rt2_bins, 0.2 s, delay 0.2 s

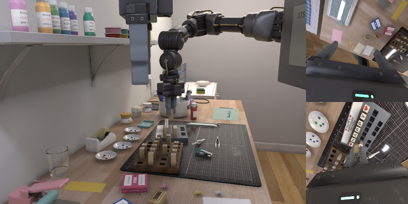R 483 -339 841, 1 1 -100, -82 -58 -1, 14. L 559 298 1071, 0 0 -100, 0 -100 0, 110. Base. Camera 537 675 1106, 2 -98 -22, -100 -2 -2

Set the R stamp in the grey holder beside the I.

0 125 125 123 129 128 90 232 128 128 128 128 128 128 0 128 128 128
